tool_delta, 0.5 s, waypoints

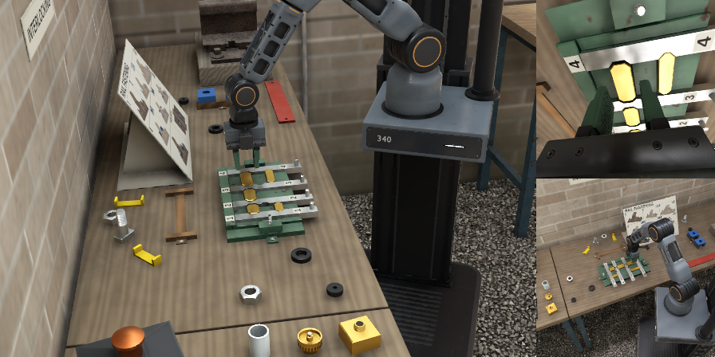R -89 802 1516, 0 100 0, 99 0 14, 36. Base. Camera 874, -2 49 87, 100 4 0

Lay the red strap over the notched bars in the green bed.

R664579476500500501543 B500500500
